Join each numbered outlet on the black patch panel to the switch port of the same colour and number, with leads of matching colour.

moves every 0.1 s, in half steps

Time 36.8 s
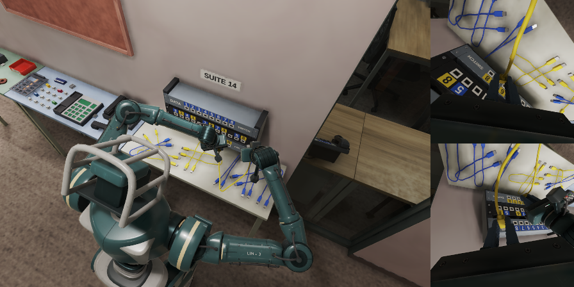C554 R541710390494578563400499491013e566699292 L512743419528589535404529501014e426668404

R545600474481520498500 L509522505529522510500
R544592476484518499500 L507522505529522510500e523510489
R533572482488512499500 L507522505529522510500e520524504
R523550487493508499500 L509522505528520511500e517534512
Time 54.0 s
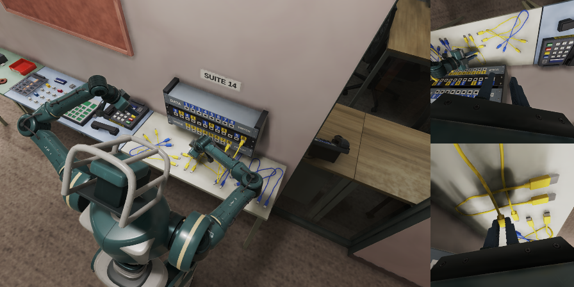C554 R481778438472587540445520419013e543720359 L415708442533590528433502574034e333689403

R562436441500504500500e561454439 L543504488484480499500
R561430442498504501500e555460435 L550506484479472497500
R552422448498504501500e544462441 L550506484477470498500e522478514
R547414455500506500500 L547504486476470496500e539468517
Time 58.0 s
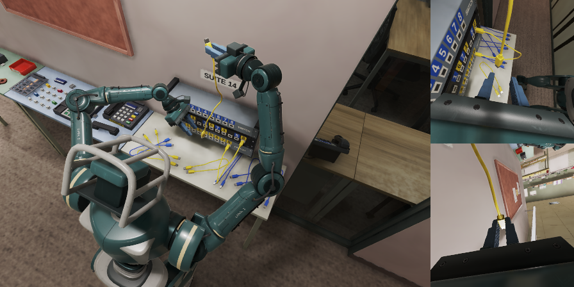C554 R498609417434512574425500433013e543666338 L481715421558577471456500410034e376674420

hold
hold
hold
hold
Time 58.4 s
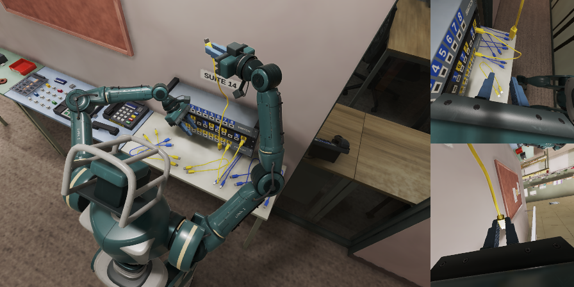C554 R498609417434512574425500433013e543666338 L481715421558577471456500410034e376674420

hold
hold
hold
hold
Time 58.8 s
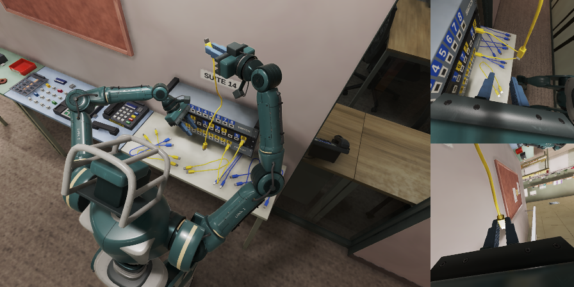C554 R498609417434512574425500433013e543666338 L481715421558577471456500410034e376674420

hold
hold
hold
hold
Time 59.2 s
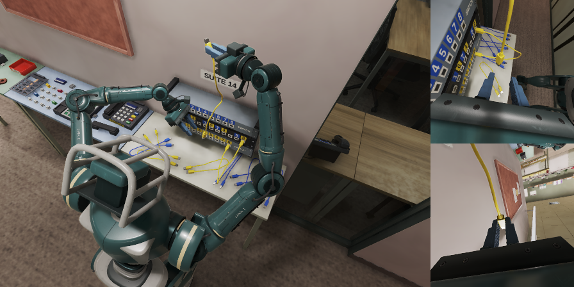C554 R498609417434512574425500433013e543666338 L481715421558577471456500410034e376674420

hold
hold
hold
hold
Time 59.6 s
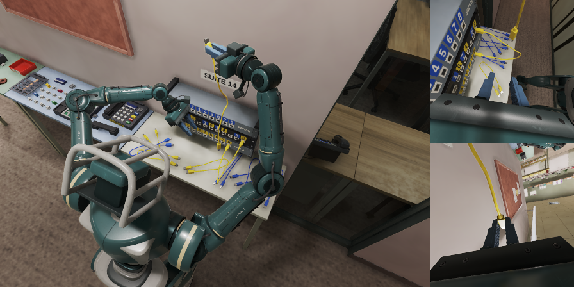C554 R498609417434512574425500433013e543666338 L481715421558577471456500410034e376674420

hold
hold
hold
hold
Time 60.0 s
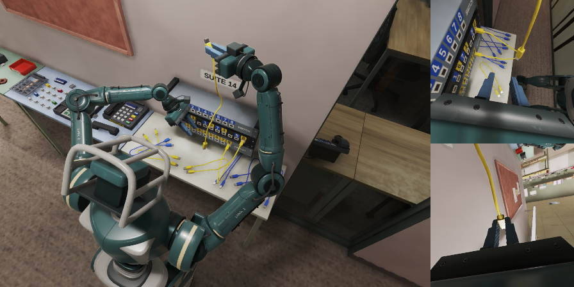C554 R498609417434512574425500433013e543666338 L481715421558577471456500410034e376674420

hold
hold
hold
hold
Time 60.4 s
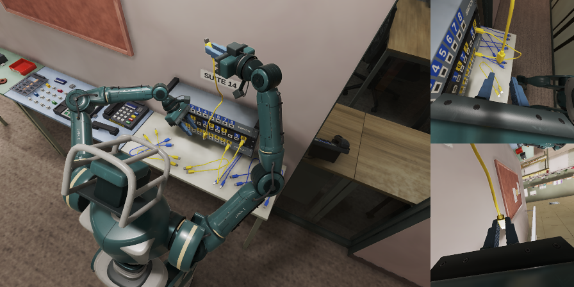C554 R498609417434512574425500433013e543666338 L481715421558577471456500410034e376674420

hold
hold
hold
hold
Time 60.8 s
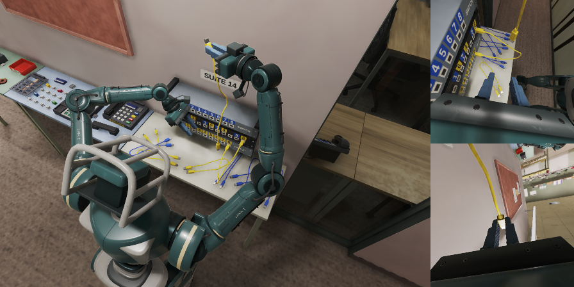C554 R498609417434512574425500433013e543666338 L481715421558577471456500410034e376674420

hold
hold
hold
hold
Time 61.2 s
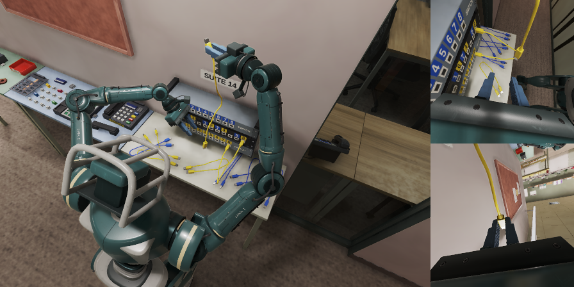C554 R498609417434512574425500433013e543666338 L481715421558577471456500410034e376674420

hold
hold
hold
hold
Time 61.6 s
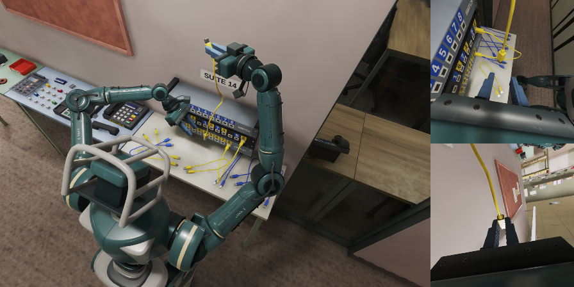C554 R498609417434512574425500433013e543666338 L481715421558577471456500410034e376674420

hold
hold
hold
hold
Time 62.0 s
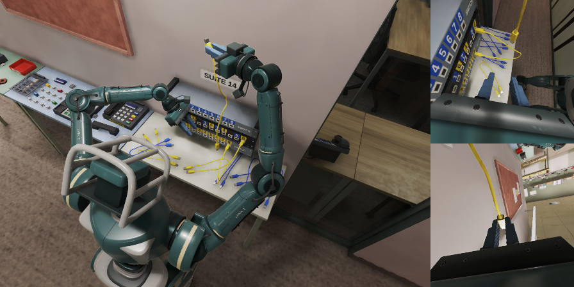C554 R498609417434512574425500433013e543666338 L481715421558577471456500410034e376674420

hold
hold
hold
hold
